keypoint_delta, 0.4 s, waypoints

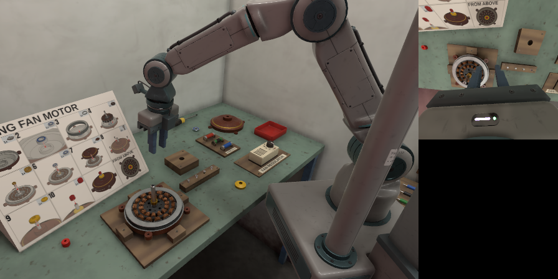R -127 408 648, -10 99 6, 55 1 83, 30. Camera 590, 3 51 86, 100 -5 0

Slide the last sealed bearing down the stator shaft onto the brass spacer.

R501539645510501496510500496
